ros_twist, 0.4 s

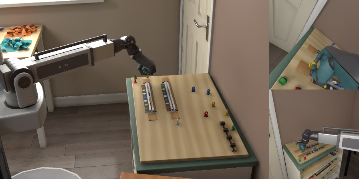R 704 157 837, -6 2 -100, 94 -34 -6, 0, tips 17 41 104, 20 54 103, 7 33 70, -8 28 65, -16 31 57. Base. Camera 150 -1560 1793, 23 84 -50, 96 -29 -3

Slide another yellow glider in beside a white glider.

twist: {linear: {x: -0.007, y: 0.014, z: -0.050}, angular: {x: -0.01, y: 0.00, z: 0.05}}
gripper: {position: 0.000}
thumb: {thumb_x: 0.000, thumb_y: 0.000, thumb_z: 0.000}
index: {index_x: 0.000, index_y: 0.000, index_z: 0.000}
middle: {middle_x: 0.000, middle_y: 0.000, middle_z: 0.000}
ring: {ring_x: 0.000, ring_y: 0.000, ring_z: 0.000}
little: {little_x: 0.000, little_y: 0.000, little_z: 0.000}
cmd_vel: {linear: {x: 0.000, y: 0.000}, angular: {z: 0.000}}
